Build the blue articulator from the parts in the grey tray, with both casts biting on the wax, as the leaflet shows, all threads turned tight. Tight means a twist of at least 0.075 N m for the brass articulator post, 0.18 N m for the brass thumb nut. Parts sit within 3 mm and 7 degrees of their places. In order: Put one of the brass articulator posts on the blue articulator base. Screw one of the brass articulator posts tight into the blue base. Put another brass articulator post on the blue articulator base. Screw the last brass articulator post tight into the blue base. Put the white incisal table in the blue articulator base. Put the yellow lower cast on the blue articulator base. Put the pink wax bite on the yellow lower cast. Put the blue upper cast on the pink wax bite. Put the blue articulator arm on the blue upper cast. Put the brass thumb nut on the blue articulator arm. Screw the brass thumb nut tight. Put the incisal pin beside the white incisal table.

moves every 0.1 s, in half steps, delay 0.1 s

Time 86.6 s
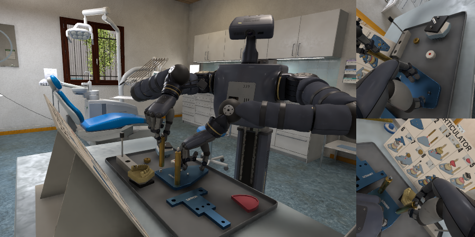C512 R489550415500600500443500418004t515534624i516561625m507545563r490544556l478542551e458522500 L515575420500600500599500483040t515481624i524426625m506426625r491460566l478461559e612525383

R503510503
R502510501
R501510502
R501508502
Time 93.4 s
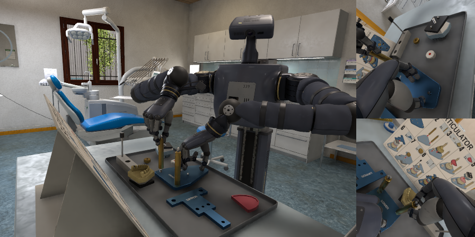C512 R488552414500600500443500418004t516534624i516561625m507545563r490544556l478542551e458523500 L515575420500600500599500483040t515481624i524426625m506426625r491460566l478461559e612525383

R500506500
R502506501
R503508503
R504506505
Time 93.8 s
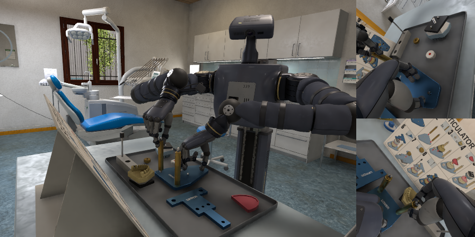C512 R488554415500600500443500418004t516534624i516561625m507545563r490544556l478542551e458524501 L515575420500600500599500483040t515481624i524426625m506426625r491460566l478461559e612525383

R504504505
R504502505
R503502503
hold
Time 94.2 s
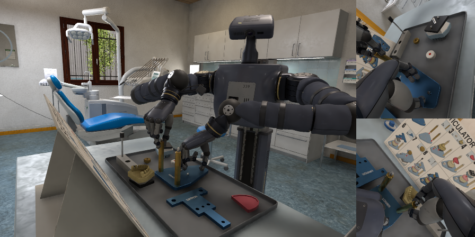C512 R489554415500600500443500418003t516535624i516561625m507545563r490544556l478542551e458525501 L515575420500600500599500483040t515481624i524426625m506426625r491460566l478461559e612525383

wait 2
Rt500509497i502488496 L500502500
L500506500
L501510502
L502514501
L502518499
L502520499t501499501
L502522499
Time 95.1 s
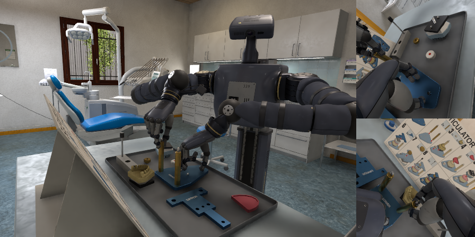C512 R489554415500600500443500418003t515535624i516562625m507545563r490544556l478542551e458525501 L515575420500600500599500483040t514481624i524426625m506426625r491460566l478461559e612525383

Li500499501
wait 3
Rt501511497i502489497m500500501 Lt501498500
Rt500500499i500500499m500500502r500499501l500500501
Rt500495500i500505500m500500503r500499502l500499502
R500502500t497495500i503504500r500499503 Lt502498500
